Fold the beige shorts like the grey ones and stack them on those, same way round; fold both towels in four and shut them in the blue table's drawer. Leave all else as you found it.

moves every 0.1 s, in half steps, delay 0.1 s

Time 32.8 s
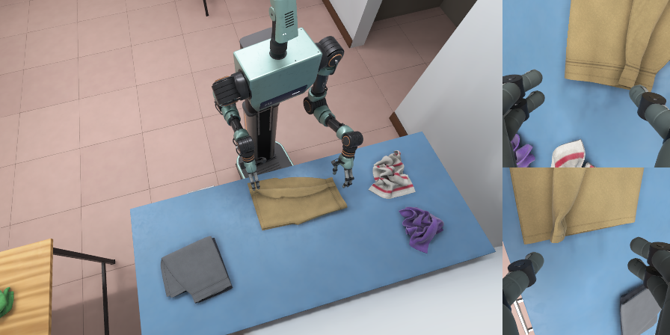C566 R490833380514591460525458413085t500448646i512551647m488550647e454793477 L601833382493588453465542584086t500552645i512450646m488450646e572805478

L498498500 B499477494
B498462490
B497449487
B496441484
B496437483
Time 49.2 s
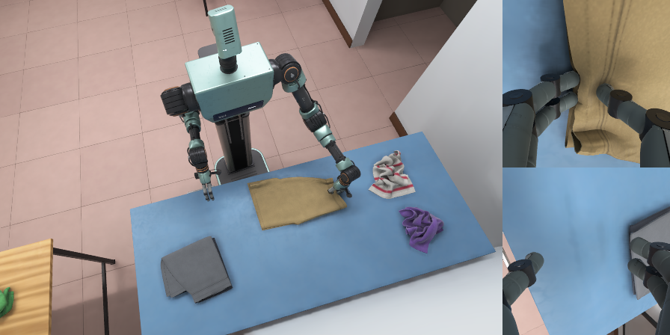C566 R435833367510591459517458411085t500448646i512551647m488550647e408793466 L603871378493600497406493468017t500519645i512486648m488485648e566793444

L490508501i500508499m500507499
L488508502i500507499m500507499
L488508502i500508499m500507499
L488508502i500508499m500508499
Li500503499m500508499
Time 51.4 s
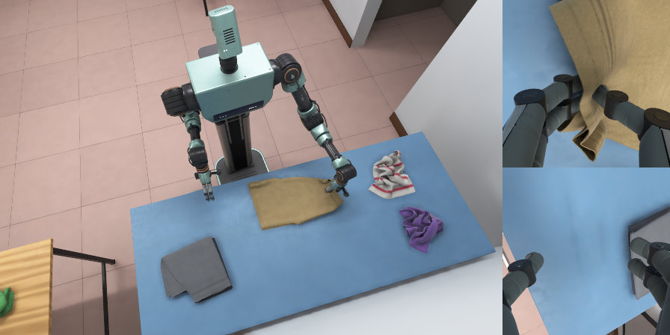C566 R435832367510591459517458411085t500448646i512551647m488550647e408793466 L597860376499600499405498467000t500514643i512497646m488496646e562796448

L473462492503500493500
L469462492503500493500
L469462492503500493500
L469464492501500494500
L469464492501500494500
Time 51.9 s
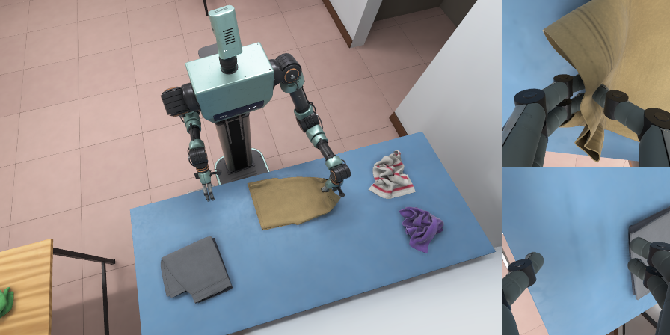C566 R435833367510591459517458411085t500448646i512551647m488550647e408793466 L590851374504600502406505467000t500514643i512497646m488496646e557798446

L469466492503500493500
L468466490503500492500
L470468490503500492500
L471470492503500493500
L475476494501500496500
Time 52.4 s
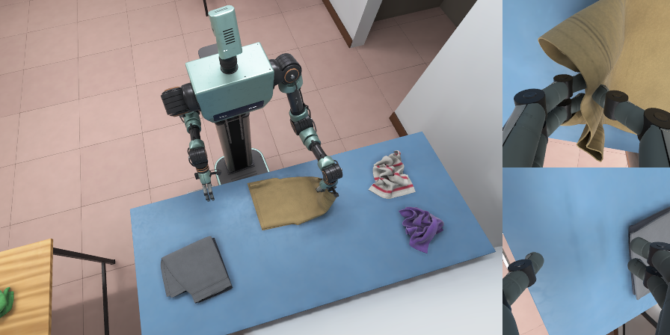C566 R435833367510591459517458411085t500448646i512551647m488550647e408793466 L583844372510599503406511467000t500514643i512497646m488496646e550799443

L483482496501500496500
L490490499
hold
hold
hold
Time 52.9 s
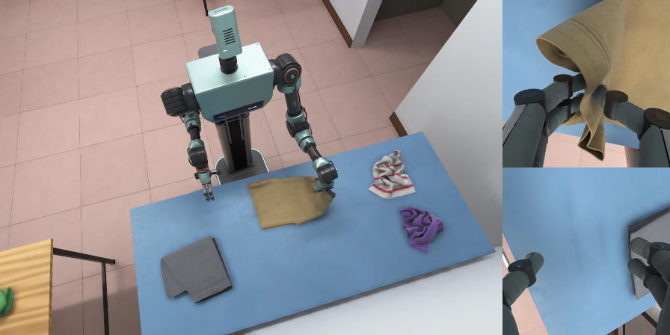C566 R435833367510591459517458411085t500448646i512551647m488550647e408793466 L579840370513599505406514468000t500513643i512497646m488496646e546800441

L500498502
B500498500
B500491500
B500479500
B499465500
B499453499
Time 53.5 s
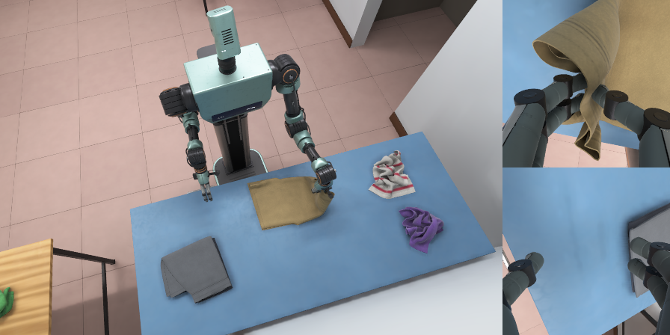C566 R431832365509591459517458411085t500448646i512551647m488550647e405793465 L576841369513599505406513468000t500513643i512497646m488496646e543800440

B498444499
B499438499
B498434499
B499432499
B498435499
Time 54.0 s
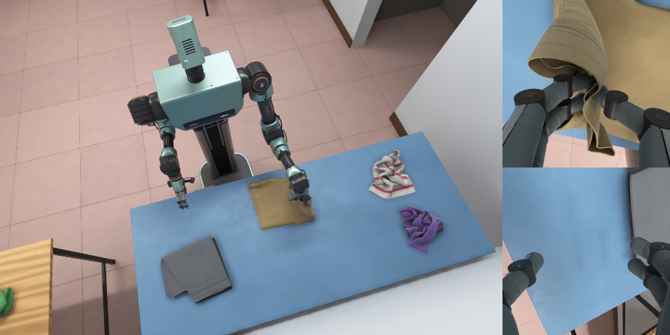C566 R400833356510591459516458411085t500448646i512551647m488550647e377793456 L545840359513599505406514468000t500513643i512497646m488496646e515800430

B499438500
B499446500
B499453499
B499465499
B499479500
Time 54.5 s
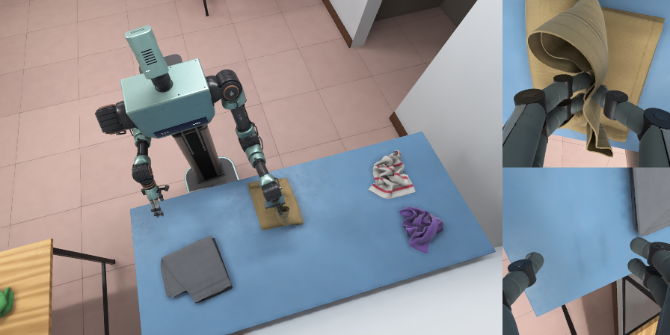C566 R370833346510591459516458411085t500448646i512551647m488550647e345793446 L515840349514599505406515468000t500513643i512497646m488496646e483800420

B500491500
hold
hold
hold
hold
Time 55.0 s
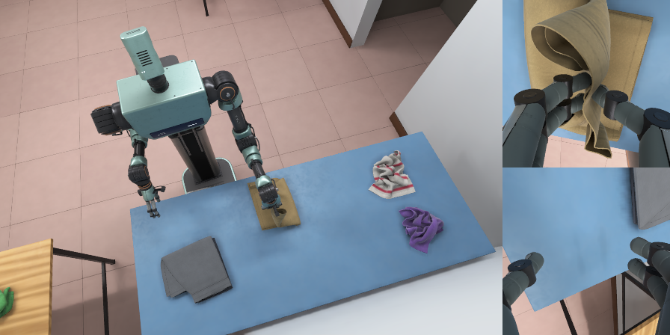C566 R370832346509591459516458411085t500448646i512551647m488550647e343793446 L515840349513599505406514468000t500513643i512497646m488496646e481800419

hold
hold
hold
hold
hold
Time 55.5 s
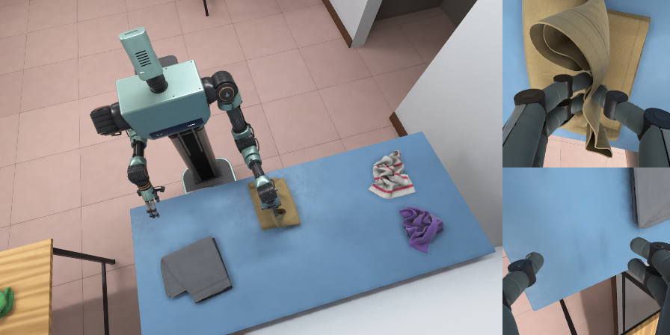C566 R369833346509591459516458411085t500448646i512551647m488550647e343793445 L514840349513599505406514468000t500513643i512497646m488496646e481800419

hold
hold
L492500499
L488504498
L481508497
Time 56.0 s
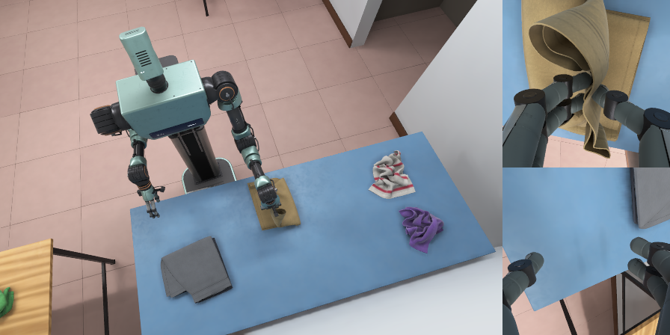C566 R369833346509591459516458411085t500448646i512551647m488550647e343793445 L513840348513599505406514468000t500513643i512497646m488496646e480800419

L479510495
L475512494
L473516494
L473516494
L475516494
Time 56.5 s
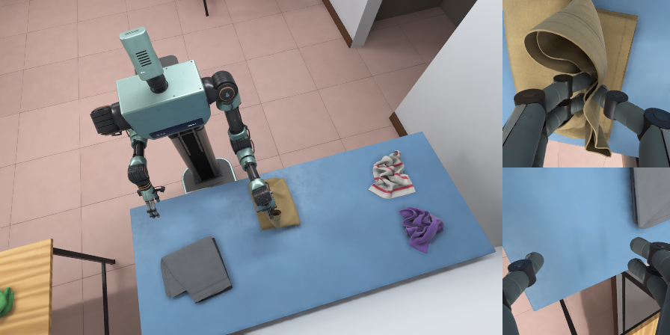C566 R369833346509591459516458411085t500448646i512551647m488550647e343793445 L508844347513599505406514468000t500513643i512497646m488496646e475800418

L477518493
L477520495
L477520495498498502500
L477520495
L479520495498500502500
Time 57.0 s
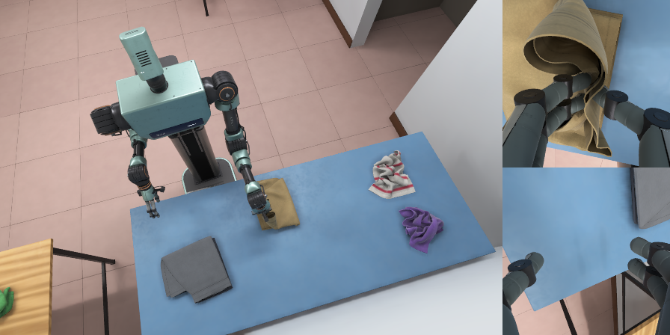C566 R369833346509591459516458411085t500448646i512551647m488550647e343793445 L501850344512599504406513467000t500513643i512497646m488496646e469801417

L479522497
L481524497498500502500
L481524497
L483522496498500502500
L484522498
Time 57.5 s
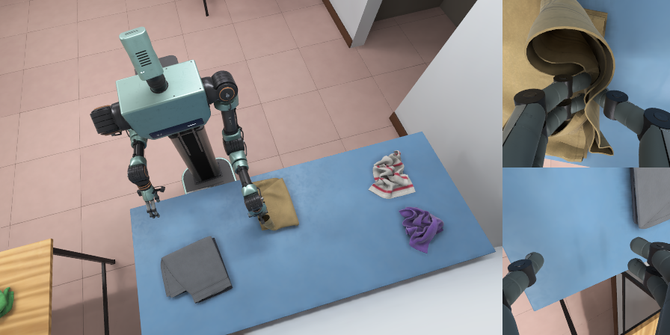C566 R369833346509591459516458411085t500448646i512551647m488550647e343793445 L497856343511599504406512467000t500513643i512497646m488496646e466801416

L488518500500500502500
L492514499500500502500
hold
L498500500
hold
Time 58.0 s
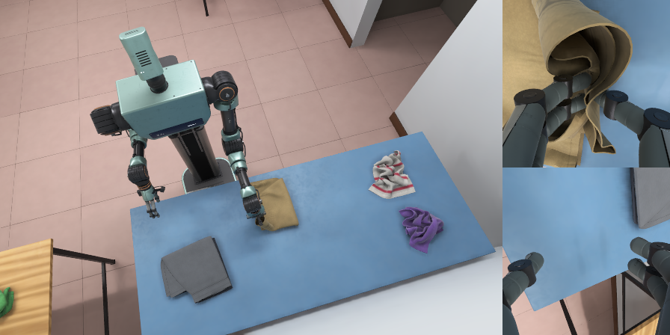C566 R369833346509591459516458411085t500448646i512551647m488550647e343793445 L495860342510599504406510467000t500513643i512497646m488496646e465801416

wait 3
L498504502
L496510501
L496514501
L496514499
L496514499
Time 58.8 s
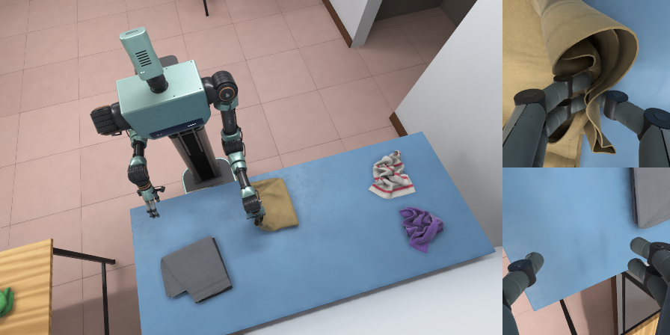C566 R369833346509591459516458411085t500448646i512551647m488550647e343793445 L494862342510599504406510468000t500513643i512497646m488496646e464801416

L494514499
L496514499
L496512499
L498506500
L498502500
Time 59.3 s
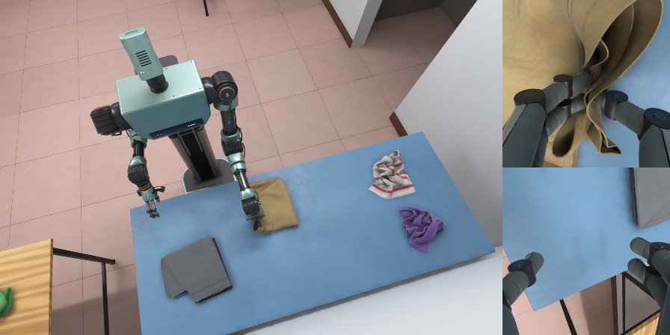C566 R369833346509591459516458411085t500448646i512551647m488550647e343793445 L493866342510599504406510468000t500513643i512497646m488496646e464801415

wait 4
Lt500481491i500518490m500517491
L498498502498500502500t500497498i500499497m500498498
L498498502499500504500t500521503i500478501m500472502
L498498502497500507500t500533503i500462501m500465502
L500496500497500507500t500534502i500465501m500469501
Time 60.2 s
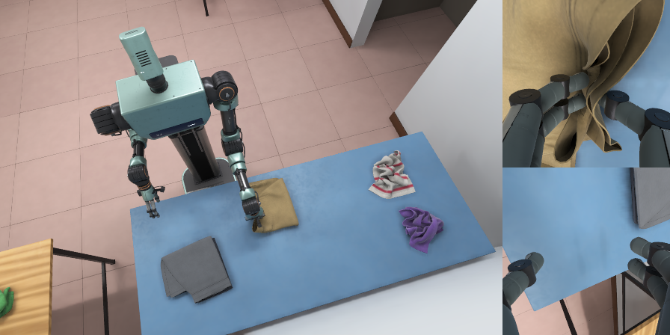C566 R369833346510591459516458411085t500448646i512551647m488550647e343793445 L493867341508600503406508467022t500524644i512486646m488483647e465801415

L498496502497500507500t500519500i500475499m500478499
L498496502499500506500t500505500i500488499m500488499
L498496502499500508500t500499500m500494499
L498496500497500508500
L498496500497500507500
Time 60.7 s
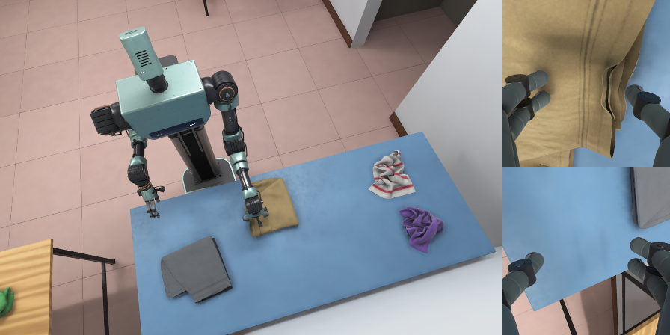C566 R369833346509591459516458411085t500448646i512551647m488550647e343793445 L493866341502600501406503467076t500548646i512455647m488455647e467801416

L498496500497500507500
L498496500497500507500
L496496501497500508500
L496496503499500508500
L498496502499500506500
